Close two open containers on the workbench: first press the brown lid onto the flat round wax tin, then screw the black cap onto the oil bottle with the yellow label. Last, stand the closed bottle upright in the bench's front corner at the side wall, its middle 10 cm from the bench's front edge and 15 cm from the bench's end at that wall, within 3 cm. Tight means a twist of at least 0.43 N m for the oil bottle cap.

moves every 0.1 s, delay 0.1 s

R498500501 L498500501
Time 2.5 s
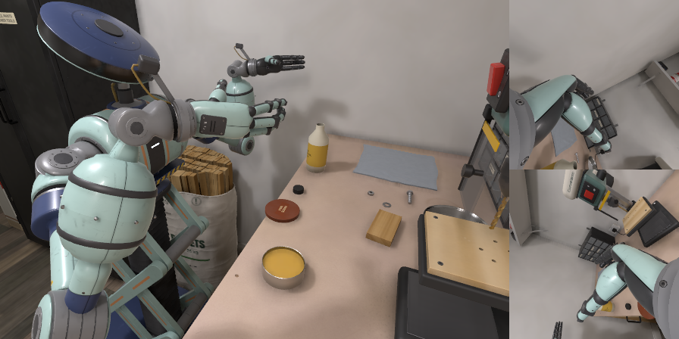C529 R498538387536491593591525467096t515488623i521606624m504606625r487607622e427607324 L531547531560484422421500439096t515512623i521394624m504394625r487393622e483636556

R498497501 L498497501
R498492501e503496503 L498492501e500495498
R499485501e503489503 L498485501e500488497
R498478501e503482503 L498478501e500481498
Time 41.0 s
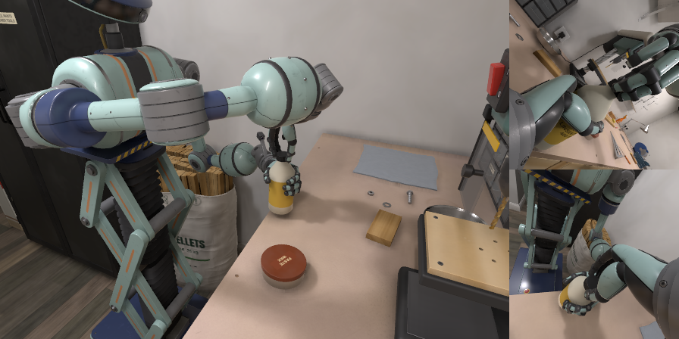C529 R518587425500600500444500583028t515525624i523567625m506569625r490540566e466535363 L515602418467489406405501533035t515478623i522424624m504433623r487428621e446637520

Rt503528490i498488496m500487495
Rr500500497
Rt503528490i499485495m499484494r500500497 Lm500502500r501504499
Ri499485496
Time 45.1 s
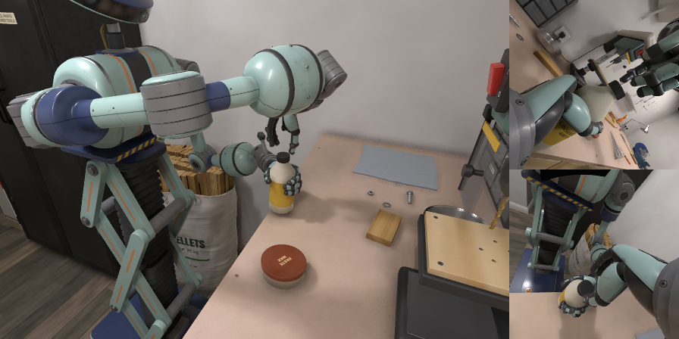C529 R517581426500600501437500578048t515515624i524578626m506579625r490541566e466533366 L515602418467489406406501533035t514479623i520424624m505433624r488430621e446637520

R497499499499500500500
R498500500
hold
hold
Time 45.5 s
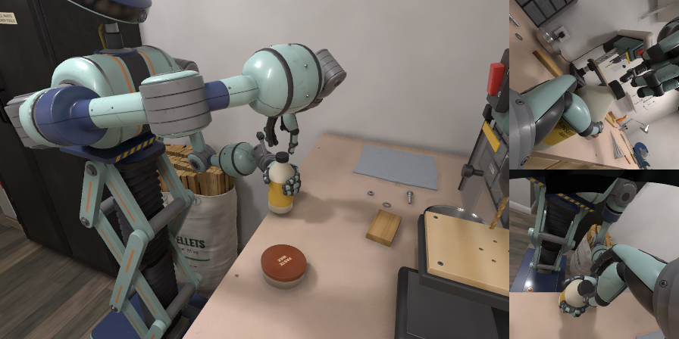C529 R517581425500600500437500578048t515515624i524578626m506579625r490541566e466533366 L515602418467489406405501533035t514479623i520424624m505433624r488430621e446637520

R498500501
hold
Lt504476495
hold
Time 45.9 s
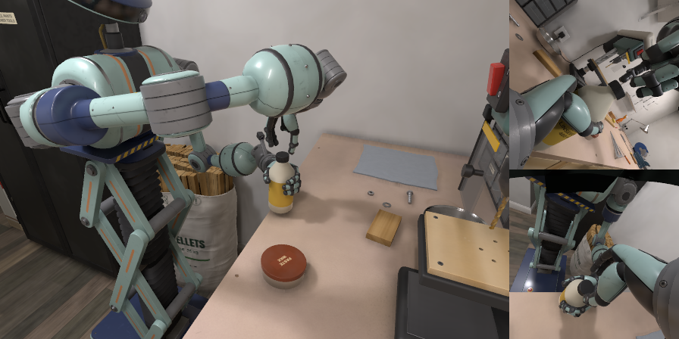C529 R517581425500600500437500578048t515515624i524578626m506579625r490541566e467533366 L515602418467489406406501533035t514479623i520424624m505433624r488430621e446637520

hold
R499504500503500499500
R500509499506500498500
R499512499
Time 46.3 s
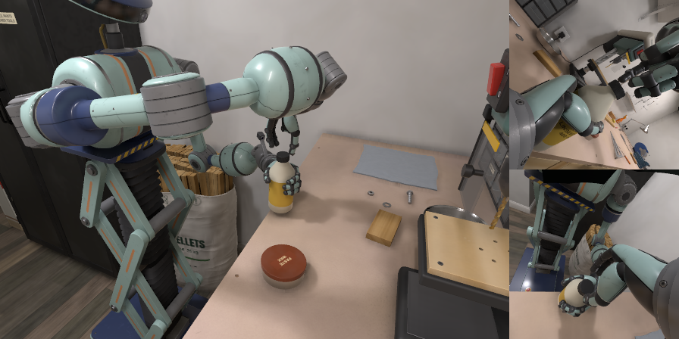C529 R518583425501600504437498578048t515515624i524578626m506579625r490541566e466535365 L515602418467489406406501533035t515479623i520424624m505433624r488430621e446637520

R499512500502500500500
R498509501
R498506502
R498503501
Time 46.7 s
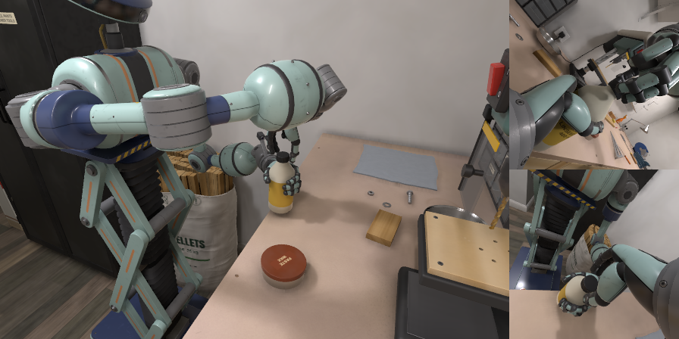C529 R518587425501600506437496578048t515515624i524578626m506579625r490540566e467538364 L515602418467489406406501533035t515479623i520424624m505433624r488430621e446637520

hold
hold
Lm499500500r500503499
hold
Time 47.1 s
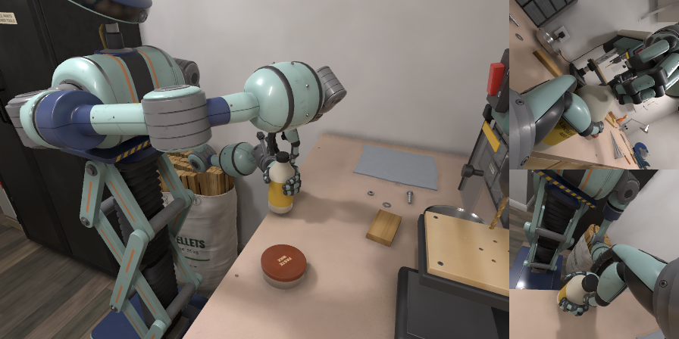C529 R518587425501600506437496578048t515515624i524578626m506579625r490540566e467538364 L515602418467489406406501533035t515479623i520424624m504433624r488430621e446637520

hold
R497498500
hold
hold
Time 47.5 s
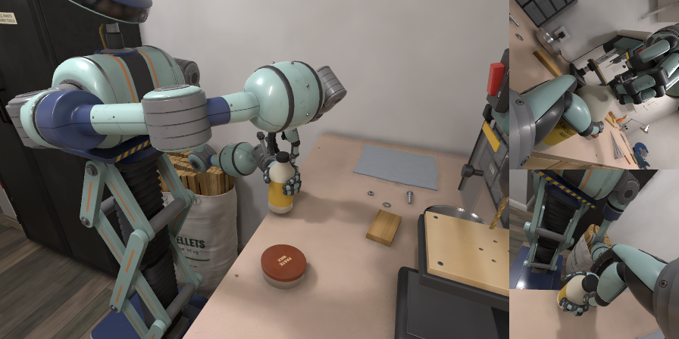C529 R518587425501600506437496578048t515515624i524578626m506579625r490541566e467538364 L515602418467489406406501533035t515479623i520424624m504433624r488431620e446637520

hold
Rt500503500i500498500m500498500
Rt500506500i500494500m500495500
Rt500509500i500491500m500491500
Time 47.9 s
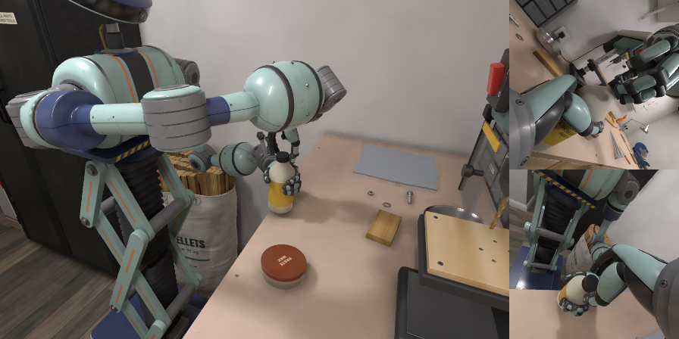C529 R518587425501600506437496578044t515517624i524576626m506577625r490541566e467538364 L515602418467489406406501533035t515479623i520424624m504433624r488431620e446637520

Rt500511500i500490500m500490500
Rt500511500i500489500m500489500
Rt500497500i500494500m500495500
Ri500499500m500495500
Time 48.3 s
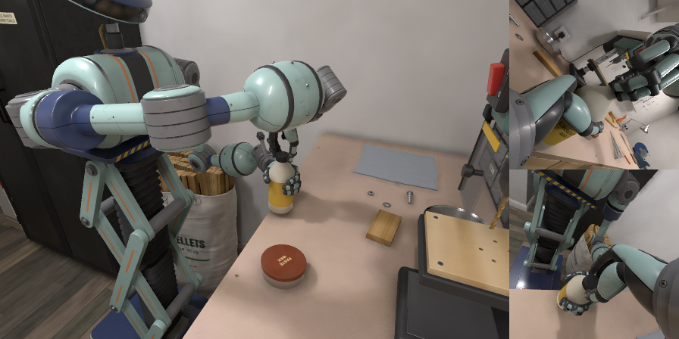C529 R518587425501600506437496578028t514523625i524567626m506566626r490540566e467538364 L515602418467489406405501533035t515479623i521424624m504433624r488431620e445637520

Rt501509498i499495499m500498499r500500499
Rt502522495i499490497m500493497r500500497
Rt503527493i498487496m500491495
Ri498486495m500490495r500500497
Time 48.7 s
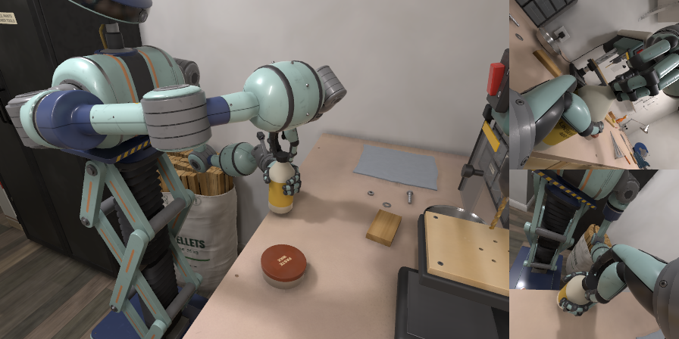C529 R518587425501600506437496578026t514524624i524566626m506564625r490541564e467538364 L515602418467489406406501533035t515479623i521424624m504433624r488431620e446637520

Rt503525493r500500497
hold
Rt504526492r500500497
Rt504527492i498486496m500490496r500501497
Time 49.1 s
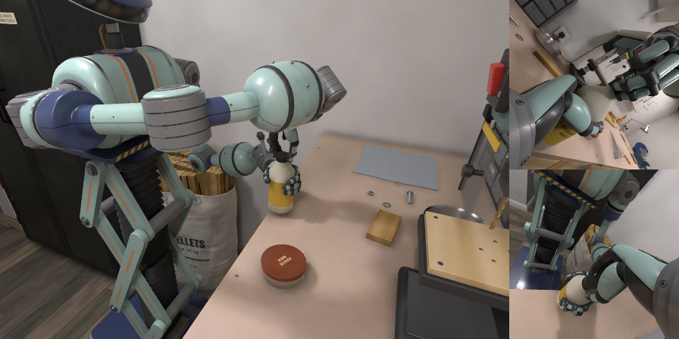C529 R518587425501600506437496578025t514524624i524565625m506563624r490541561e467538364 L515602418467489406405501533035t515479623i521424624m504433624r488431620e446637520

R498499501500503500500t504528491i498485495
R498499501500518500500r500501497
R498499500500534501500
R498499499501543501500t506529491m499488495r500501498e481492470
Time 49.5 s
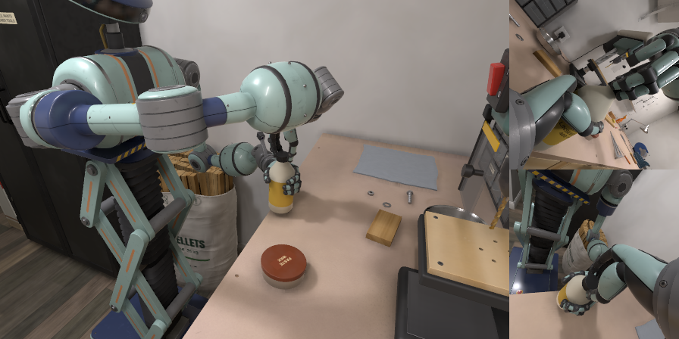C529 R518587425501600505465496594025t508525624i525564625m507565625r490542557e463537358 L515602418467489406406501533035t515479623i521424624m504433624r488431620e446637520

R498499500502542501500t511531490i496484495m498485494
R498499500501527500500t515532489m498483493r500501499
R499499501501511500500t518531489
Rt519531489i497484494m500486493
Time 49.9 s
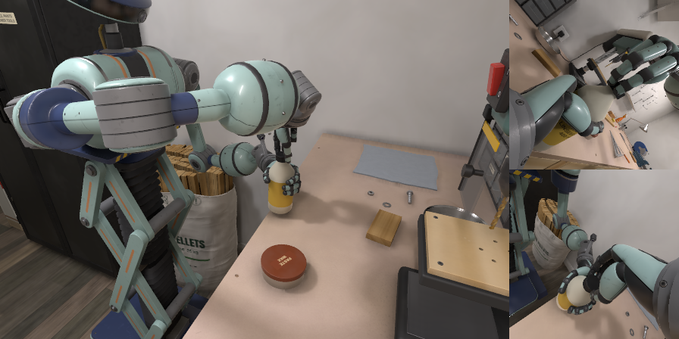C529 R518587425501600506495494600022t505527623i524564625m506564625r490543556e457532349 L514602418466489406406501534035t515479623i521424624m504433624r487430620e446637520

hold
Rt521531489 L499499500501498500500
hold
R496499501t522531489i496483494
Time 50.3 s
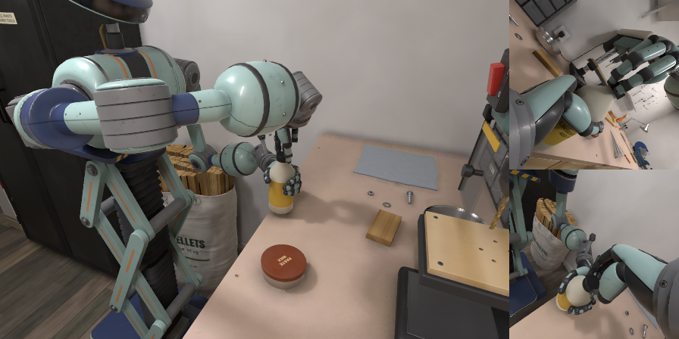C529 R518587425501600506495494600022t506526623i526564625m507563624r490543556e457532349 L515602417467490406406501533035t515479623i521424624m504433624r487430620e446637520

hold
Rt523532488i495483494m499486494 Lt504476495r500502500
hold
L499499501
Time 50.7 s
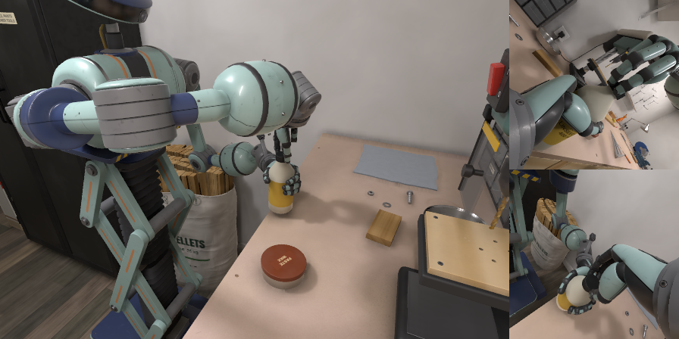C529 R518587425501600506495494600022t507526623i525564625m507563624r490543556e457532349 L515602418467490406406501533035t514479623i521424624m504433624r487430621e446637520

hold
R497499501499502500500t512516496i498491497m499493497
Rt499500500i501500500m500499500 L499499501500498500500
Rt500499500m500501500
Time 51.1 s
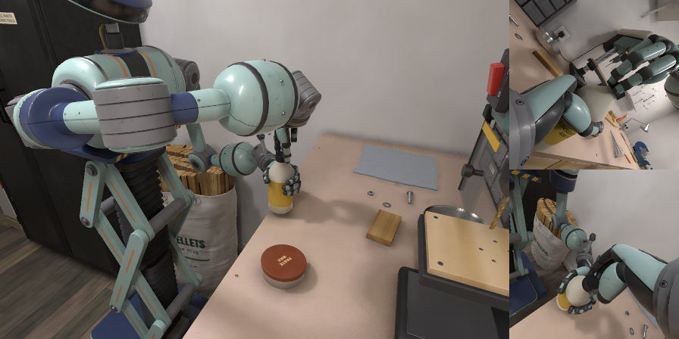C529 R518587425501600506496494600023t506525623i525564625m506564625r490543556e457532350 L515602418467490406406501533035t515479623i521424624m504433624r487430621e446637520

Ri500501500
Rt503500500i499501500m500501500
Rt502499500i499502500m500501500
Rt503496500i499506500m500505500
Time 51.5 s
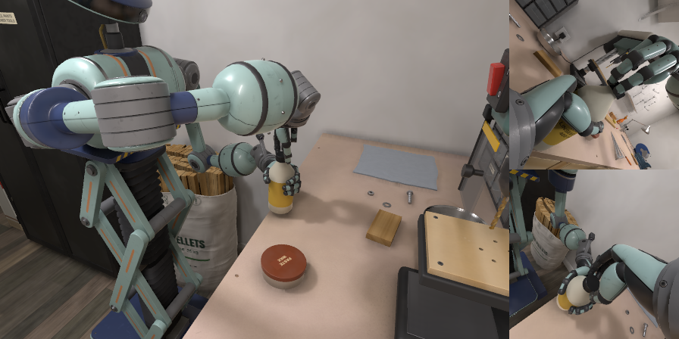C529 R518587425501600506496494600027t505523623i525566626m506566625r490543556e457531349 L515602418468490406405501532035t515479623i521424624m504433624r487430621e445637520

Rt507493501i499510500m500510500r500498505
Rt508491501i499510500m500513500r500497506
Rt506495501m500508500r500497507 L499499501500501500500
Rm500503500r500499506
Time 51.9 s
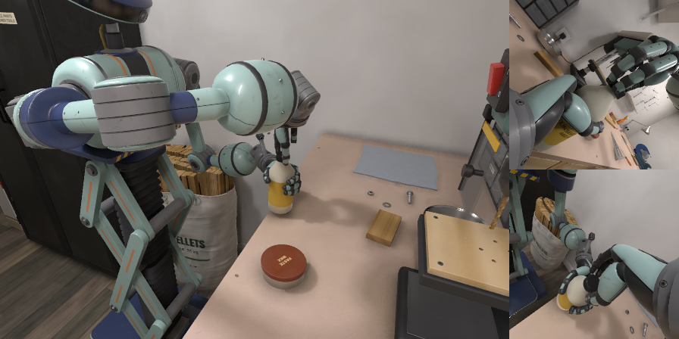C529 R518587425501600506497495600047t513515624i524577626m507578625r490540562e456531349 L515602418468489406405501532035t515479623i521424624m504433624r487430621e445637520

Rt501501500
Rt501501500
hold
hold
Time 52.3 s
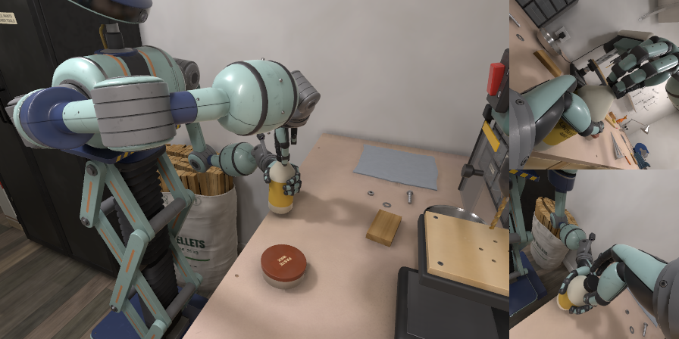C529 R518587425501600506497495600046t514516624i524578626m507578625r490540566e456531349 L515602418468489406405501532035t515479623i521424624m504433624r487430621e446637520

hold
hold
R499499501
hold
